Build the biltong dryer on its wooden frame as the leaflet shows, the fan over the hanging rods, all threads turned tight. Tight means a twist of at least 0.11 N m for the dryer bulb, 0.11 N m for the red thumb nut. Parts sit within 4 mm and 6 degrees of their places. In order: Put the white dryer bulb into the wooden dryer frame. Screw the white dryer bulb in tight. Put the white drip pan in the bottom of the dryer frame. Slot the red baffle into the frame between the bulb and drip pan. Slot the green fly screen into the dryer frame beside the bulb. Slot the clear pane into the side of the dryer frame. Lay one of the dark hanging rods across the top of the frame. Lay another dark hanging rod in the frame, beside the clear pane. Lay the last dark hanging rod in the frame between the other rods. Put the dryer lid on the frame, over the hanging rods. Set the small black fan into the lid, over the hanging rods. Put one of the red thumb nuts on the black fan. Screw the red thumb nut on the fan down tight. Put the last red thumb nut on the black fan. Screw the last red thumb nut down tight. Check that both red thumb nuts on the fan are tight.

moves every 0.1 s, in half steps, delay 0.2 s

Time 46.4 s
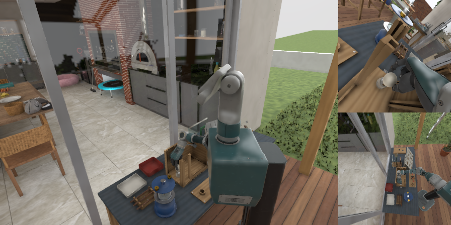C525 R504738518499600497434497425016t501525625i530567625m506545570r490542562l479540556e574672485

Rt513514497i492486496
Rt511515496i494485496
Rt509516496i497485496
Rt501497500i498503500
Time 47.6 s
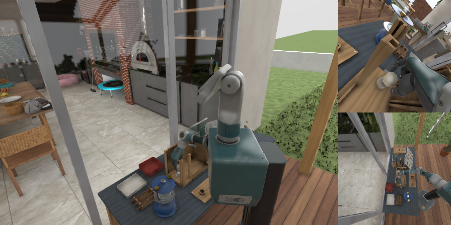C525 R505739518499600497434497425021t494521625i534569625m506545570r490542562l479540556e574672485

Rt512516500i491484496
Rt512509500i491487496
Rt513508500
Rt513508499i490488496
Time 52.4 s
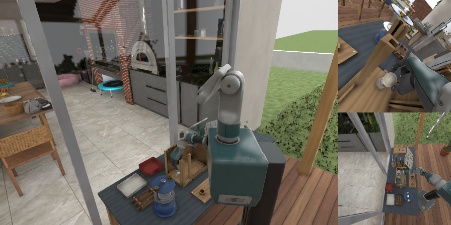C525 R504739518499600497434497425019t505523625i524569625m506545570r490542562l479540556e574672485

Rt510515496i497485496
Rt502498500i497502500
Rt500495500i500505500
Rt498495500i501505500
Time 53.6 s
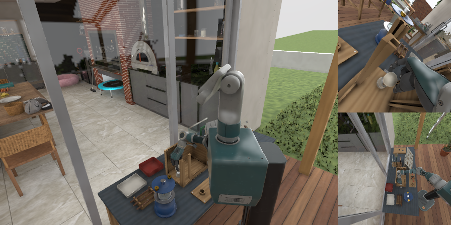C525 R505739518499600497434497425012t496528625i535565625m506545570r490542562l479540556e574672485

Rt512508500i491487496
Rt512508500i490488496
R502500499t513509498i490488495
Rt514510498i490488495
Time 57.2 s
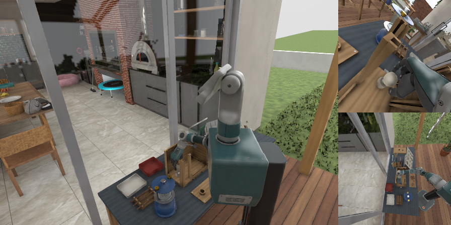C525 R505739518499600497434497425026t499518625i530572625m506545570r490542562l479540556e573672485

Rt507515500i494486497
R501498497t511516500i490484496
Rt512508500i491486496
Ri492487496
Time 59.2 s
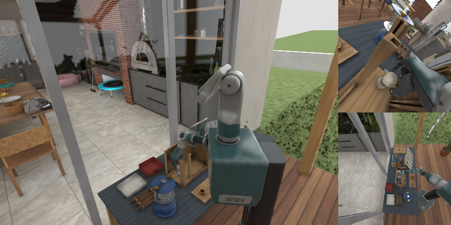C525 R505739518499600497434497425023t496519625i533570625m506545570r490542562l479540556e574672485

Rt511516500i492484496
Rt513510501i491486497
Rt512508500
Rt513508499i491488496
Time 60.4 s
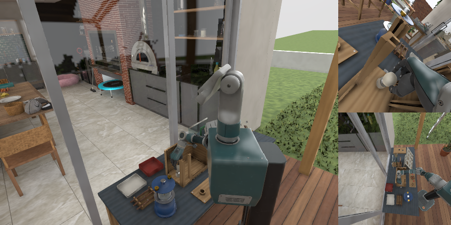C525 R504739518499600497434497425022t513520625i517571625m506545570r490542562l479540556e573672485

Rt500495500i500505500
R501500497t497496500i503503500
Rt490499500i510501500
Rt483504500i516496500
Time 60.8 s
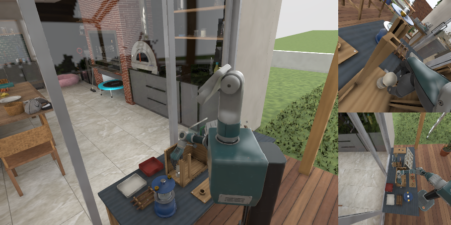C525 R505739518499600497434497425029t514516625i516575625m506545570r490542562l479540556e574672485

Rt482509499i517492500
Rt489510499i510491499
Rt500512500i501489499
Rt509515500i494486497
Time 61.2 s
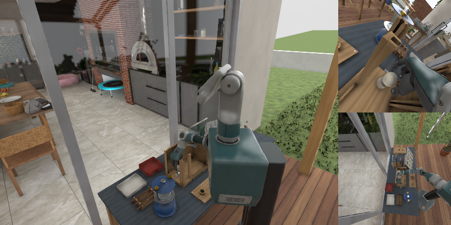C525 R505739518499600497434497425020t494522624i535568625m506545570r490542562l479540556e573673485

Rt512516499i491484496
Rt512508500i492487496
Rt512507500i491488496
Rt513507499i491488496
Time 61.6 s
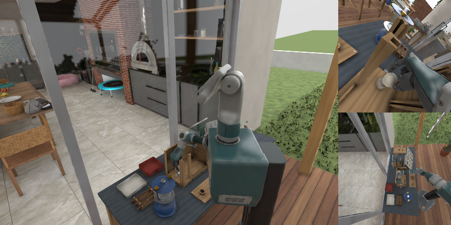C525 R504739518499600497434497425011t498529624i533565625m506545570r490542562l479540556e573673485

Rt513509498i490488495
Rt514510497i491488495
Rt514511497i491487495
Rt513513497i492486496
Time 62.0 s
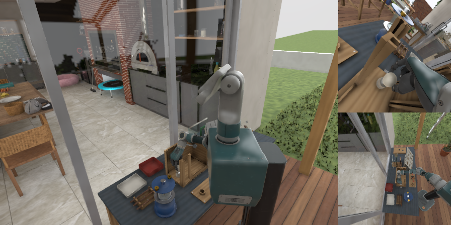C525 R504739518499600497434497425017t503524625i527568625m506545570r490542562l479540556e573673485

Rt512514497i493485496
Ri496485496
Rt503497500i498502500
Rt500495499i500505500
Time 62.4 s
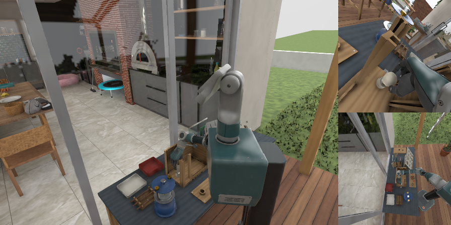C525 R504739518499600497434497425022t513520625i516570625m506545570r490542562l479540556e573673485

Rt499495499i502505500
Rt493498500i507503500
Rt485502500i514498500
Rt481507500i517493500
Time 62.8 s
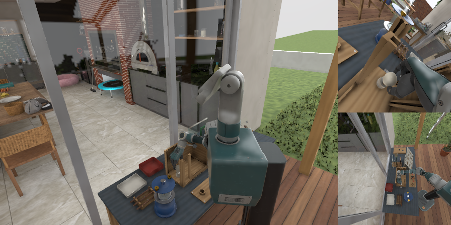C525 R505739518499600497434497425029t514516624i516575625m506545570r490542562l479540556e573673485

Rt485509500i513491500
Rt496511500i505490499
Rt506514500i496487498
Rt511516499i491484496
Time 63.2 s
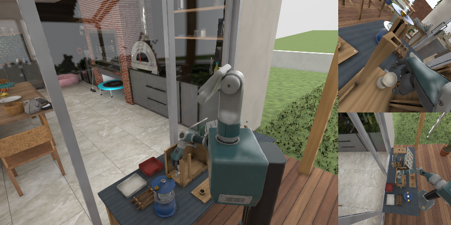C525 R505739518499600497434497425020t494522624i535568625m506545570r490542562l479540556e573673485

Rt512509501i491486497
Rt512507500i492487496
Rt513507500i492488496
Rt513508498i491488495
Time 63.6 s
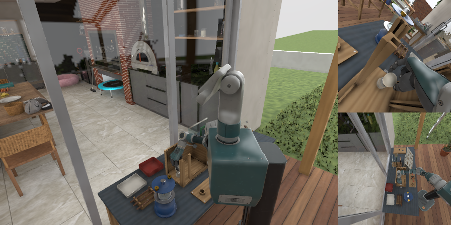C525 R504739518499600497434497425012t498528625i533565625m506545570r490542562l479540556e573673485

Rt513509497i490488495
Rt514511497i491488495
Rt513512497i491487496
Rt512514497i493486496
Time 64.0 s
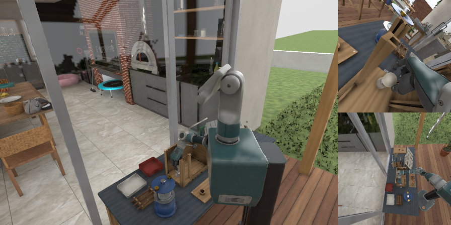C525 R504739518499600497434497425019t505523625i526569625m506545570r490542562l479540556e573673485

Rt511515496i495485496
Rt504498500i497501500
Rt501496500i499504500
Rt500495500i500505500
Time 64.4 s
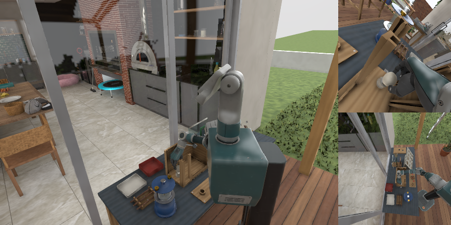C525 R504739518499600497434497425023t515520625i515571625m506545570r490542562l479540556e573673485

R503500496t495497500i504504500
R501500497t488500500i511500500
Rt482505500i517495500
Rt483509499i517491500
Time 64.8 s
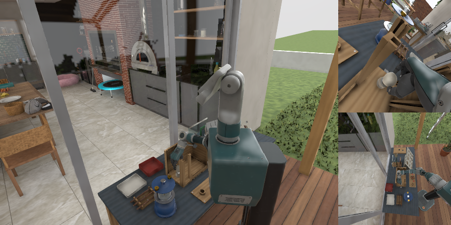C525 R505739518499600497434497425030t512515625i517576625m506545570r490542562l479540556e573673485

Rt491510500i509491500
Rt502513500i499488498
Rt510516500i492485497
Rt511515499i490484496
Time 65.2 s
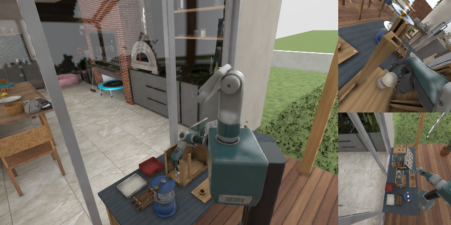C525 R505739518499600497434497425017t494524624i536567625m506545570r490542562l479540556e573673485

Rt512508500i492487497
Rt513507500i492488496
Rt514507499i491488495
Rt514509498i490488495
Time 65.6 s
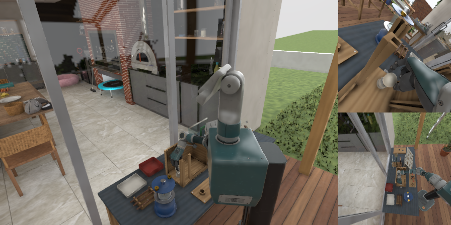C525 R504739518499600497434497425012t498528625i533565625m506545570r490542562l479540556e573673485

Rt514510497i490488495
Rt514512497i491487496
Rt513513497i492486496
Rt511515496i494486496
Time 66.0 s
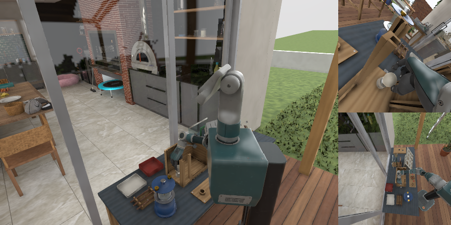C525 R504740518499600497434497425020t507522625i523570625m506545570r490542562l479540556e573673485

Rt509516496
Rt502497500i498503500
Rt500495500i499506500
Rt498495500i502505500
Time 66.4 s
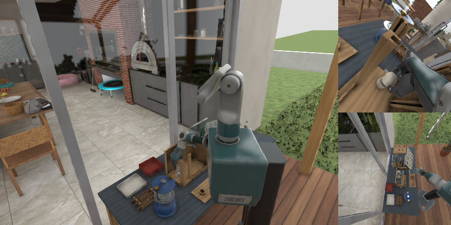C525 R504740518499600497434497425023t515519625i515571625m506545570r490542562l479540556e573673485

Rt491498500i508502500
Rt484503500i515497500
Rt481508500i517492500
Rt487510500i512491500
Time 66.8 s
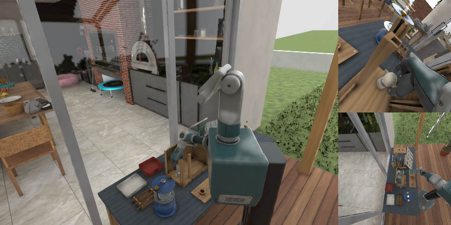C525 R505739518499600497434497425029t506515625i523575625m506545570r490542562l479540556e573673485

Rt497512500i503489499
Rt508515500i495486497
Rt512516500i491484496
Rt512508500i491487496
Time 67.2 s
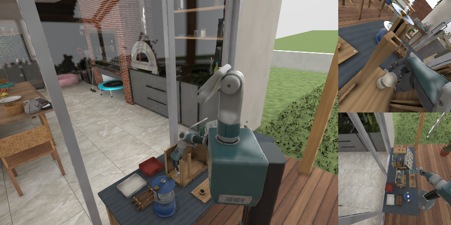C525 R504739518499600497434497425011t496529625i535565625m506545570r490542562l479540556e573673485

R502500499t512507500
Rt513507499i491488496
Rt513509498i491488495
Rt514510497i491488495
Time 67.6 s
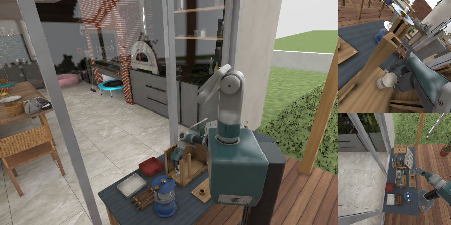C525 R504739518499600497434497425013t500527625i532566625m506545570r490542562l479540556e573673485

Rt514511497i491488495
Rt514512497i492487496
Rt513514497i493486496
Ri495486496
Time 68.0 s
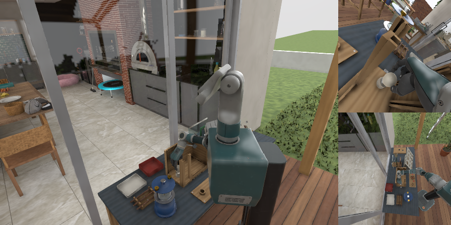C525 R504740518499600497434497425021t509521625i521570625m506545570r490542562l479540556e573673485

Rt503498500i496502500
Rt501495499i499505500
Rt499495499i500505500
Rt494497500i505503500
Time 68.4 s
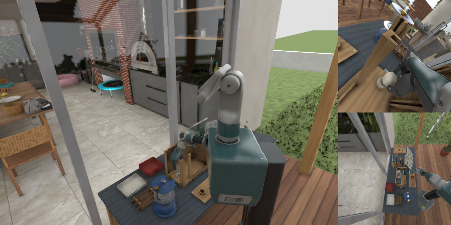C525 R505740518499600497434497425026t514518625i515573625m506545570r490542562l479540556e573673485

Rt487501500i513499500
Rt482506500i518494500
Rt484509499i516492500
Rt493510500i507490500
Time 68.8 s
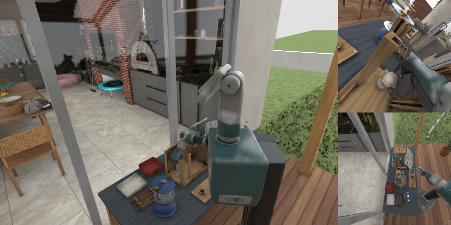C525 R505740518499600497434497425027t502517624i528573625m506545570r490542562l479540556e573673485

Rt503513500i497487498
Rt510516500i491484496
Rt513511501
Rt512508500i492488496
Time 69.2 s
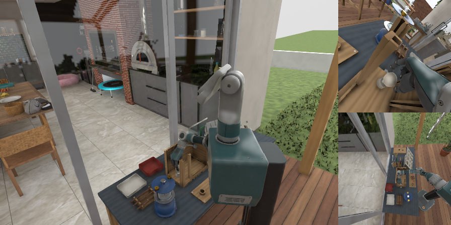C525 R505740518499600497434497425011t496528624i535565625m506545570r490542562l479540556e573673485

Rt513508500i491488496
Rt513508499i490488496
Rt513509498i490488496
Rt514511497i491487495
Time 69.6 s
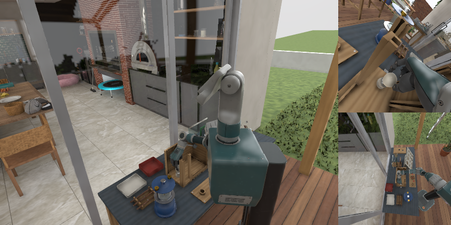C525 R504740518499600497434497425014t500526625i531566625m506545570r490542562l479540556e573673485

Rt513512496i491487495
Rt513514496i493486495
Ri494485496
Rt504499500i496501500
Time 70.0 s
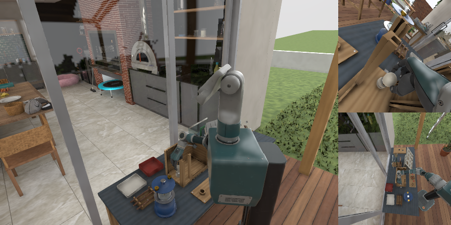C525 R504740518499600497434497425021t509521625i521570625m506545570r490542562l479540556e573673485

Rt501496500i498504500
Rt500495500i500505500
Rt497496500i503504500
Rt490499500i510500500
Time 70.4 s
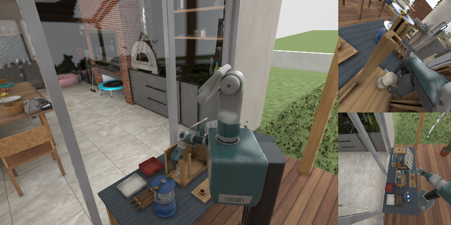C525 R505740518499600497434497425027t514517625i515574625m506545570r490542562l479540556e573673485

Rt483504500i516495500
Rt482509500i517492500
Rt489510500i510491500
Rt500512500i501489499
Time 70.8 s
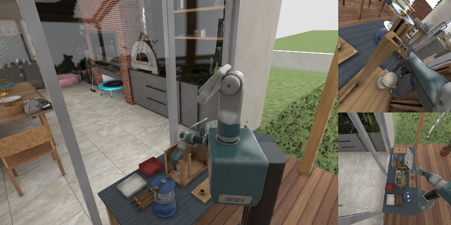C525 R505740518499600497434497425024t498518625i531571625m506545570r490542562l479540556e573673485

Rt508515500i493486497
Rt512516499i491484495
Rt512508500i492487496
R500500500i492488496
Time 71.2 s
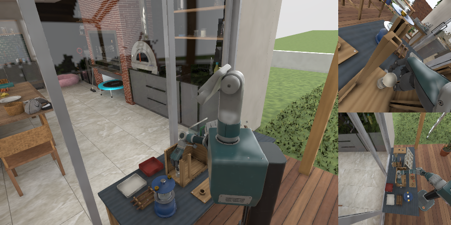C525 R505740518499600497434497425010t497530625i533565625m506545570r490542562l479540556e573673485

Rt513507500i490488496
Rt513508498i490488495
Rt514510497i490488495
Rt514511497i491487495
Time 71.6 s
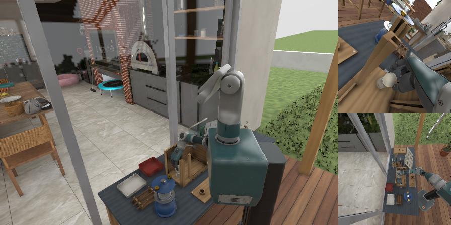C525 R504740518499600497434497425015t501526625i530567626m506545570r490542562l479540556e573673485

Rt513513497i492486496
Rt511514497
Rt509515496i497485496
Rt502497500i498502500
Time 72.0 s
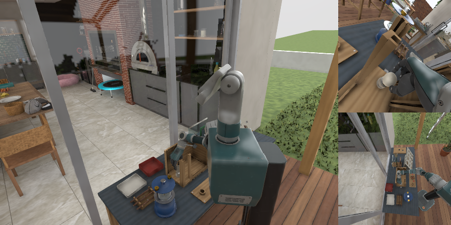C525 R504740518499600497434497425022t512521625i517570625m506545570r490542562l479540556e573673485

Rt500494500i499505500
Rt498495500i501505500
Rt493498500i507503500
Rt486502500i514498500
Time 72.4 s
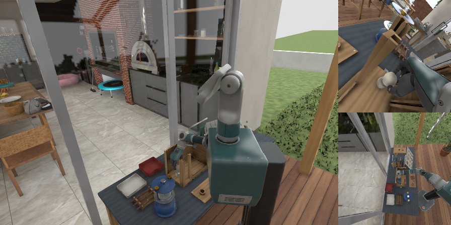C525 R505740518499600497434497425027t514517625i515574625m506545570r490542562l479540556e573673485

Rt482507500i518493500
Rt486509499i514491500
Rt495511499i505490499
Rt505514500i495487498
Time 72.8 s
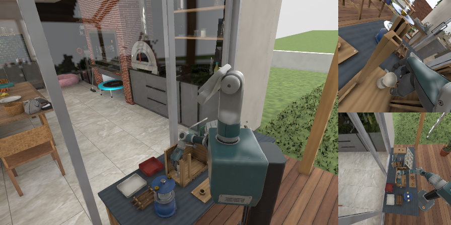C525 R505740518499600497434497425022t496520625i534569625m506545570r490542562l479540556e573673485

Rt511516500i491484496
Rt512509501i491487497
Rt512508500i492488496
Rt512507499i491488496
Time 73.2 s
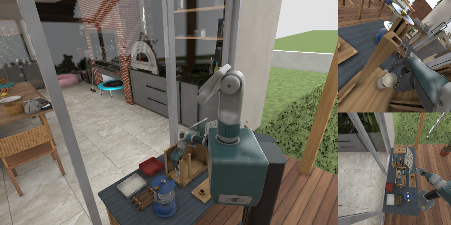C525 R504740518499600497434497425010t498530625i533565625m506545570r490542562l479540556e573673485

Rt512508498i491488495
Rt513509497i490488495
Rt514510497i491487495
Rt514512497i492487496
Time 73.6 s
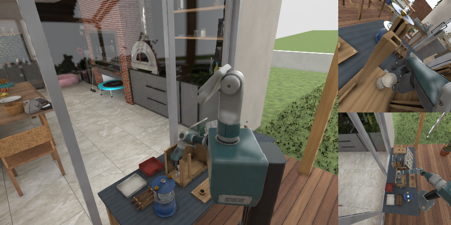C525 R504740518499600497434497425016t502525625i528568625m506545570r490542562l479540556e573673485

Rt512514497i493486496
Rt510515497
Rt503498500i496501500
Rt501495500i499504500
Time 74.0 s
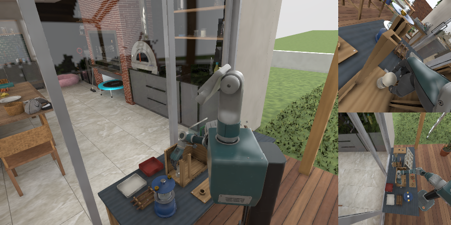C525 R504740518499600497434497425022t513520625i517570625m506545570r490542562l479540556e573673485

Rt500495500i500505500
R503500496t495497500i504504500
Rt488500500i511500500
Rt482505500i517495500
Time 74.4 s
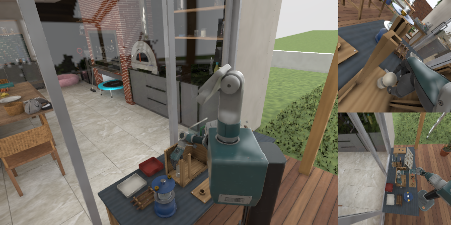C525 R505740518499600497434497425029t514516625i516575625m506545570r490542562l479540556e573673485

Rt483509499i517492500
Rt491510499i509491499
Rt502513500i499488498
Rt510515500i492485497
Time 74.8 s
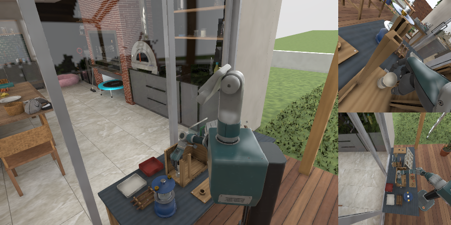C525 R505740518499600497434497425021t495521625i534569625m506545570r490542562l479540556e573673485

Rt511515499i490484496
Rt512508500i492487497
Rt513508500i492488496
Rt514508499i491488496
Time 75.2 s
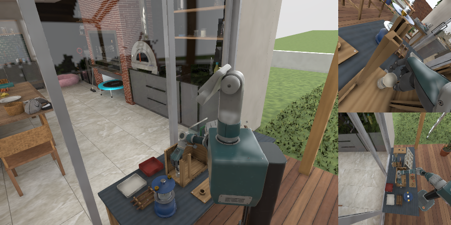C525 R505740518499600497434497425011t497529624i533565625m506545570r490542562l479540556e573673485

Rt514509498i490488495
Rt514510497i490488495
Rt515511497i491487495
Rt515513497i492486496
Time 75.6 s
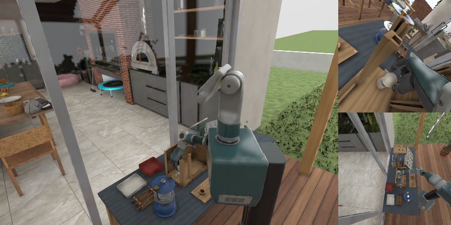C525 R505740518499600497434497425017t502524625i528568625m506545570r490542562l479540556e573673485

Rt514514497i493486496
hold
Rt507496500i497503500
Rt506493500i499506500
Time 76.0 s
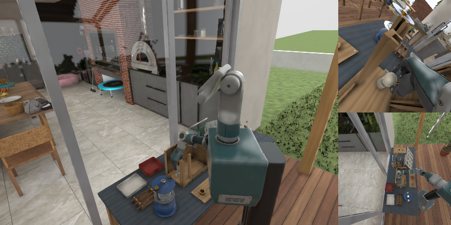C525 R504740518499600496434497425021t508521624i517570625m506545570r490542562l479540556e573673485

Rt503494500i501506500
R501498497500502500500t493498500i508502500
Rt484503500i515497500
Rt482508500i518492500
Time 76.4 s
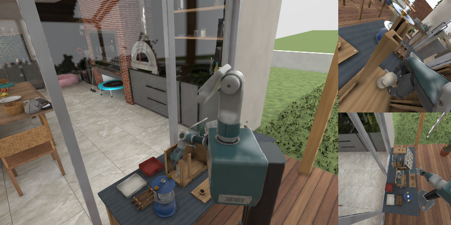C525 R505740518499600497434497425030t513515624i516575625m506545570r490542562l479540556e573673485

Rt487509500i512491500
R501500497t498511500i503490499
Rt507515500i494486498
Rt512516499i491484496
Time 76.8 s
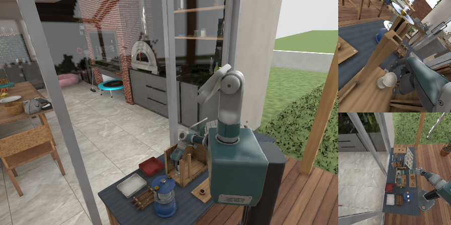C525 R505740518499600497434497425019t494522624i535568625m506545570r490542562l479540556e573673485

Rt512509500i492487496
Rt512508500i492488496
Rt513508500i491488496
Rt514508499i490488496
